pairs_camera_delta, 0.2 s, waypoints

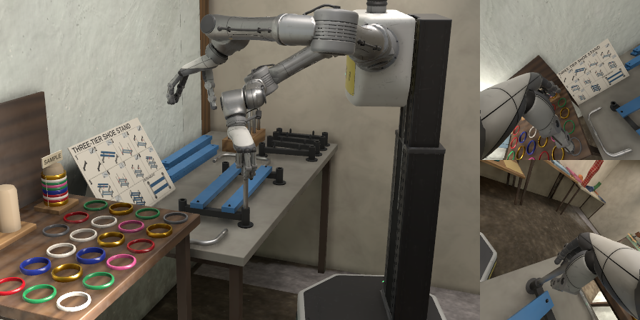R 20 41 1927, -2 95 31, 28 30 -91, 30, tips 15 28 134, 25 73 135, 6 73 135, -11 43 72. L -129 -165 1733, -7 94 33, 95 16 -27, 104, tips 9 10 133, 25 -112 135, 6 -113 135, -11 -113 131. Base. Camera 809, 0 -95 -31

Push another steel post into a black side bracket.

R: position x=+0 y=-32 z=-10 rotation rx=+0.1 ry=+0.0 rz=-0.2 grip=+2 thumb thumb_x=+0 thumb_y=+0 thumb_z=+0 index index_x=+0 index_y=+2 index_z=+0 middle middle_x=+0 middle_y=+2 middle_z=+0 ring ring_x=+0 ring_y=+0 ring_z=+0 | L: position x=+0 y=+0 z=+0 rotation rx=-0.2 ry=+0.0 rz=+0.1
